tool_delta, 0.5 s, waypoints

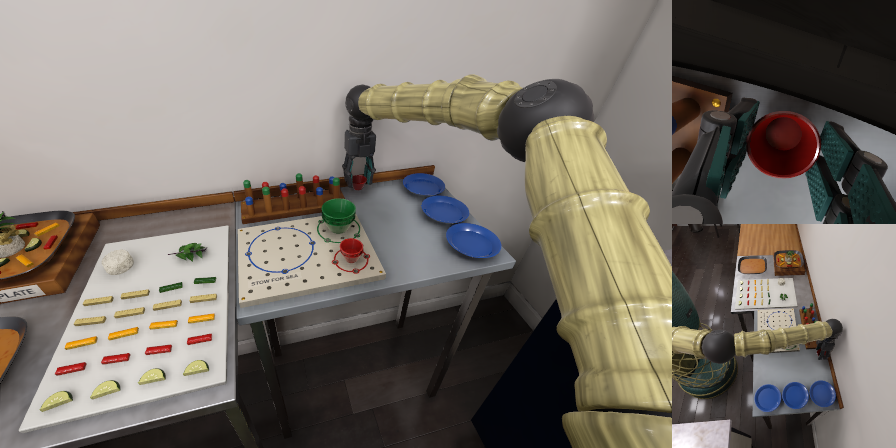R 70 507 855, 1 100 0, 97 -1 24, 52. Base. Head -4 39. Camera 546, 0 63 78, 100 0 0

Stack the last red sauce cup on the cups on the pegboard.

R422472429500500500495 B500500500
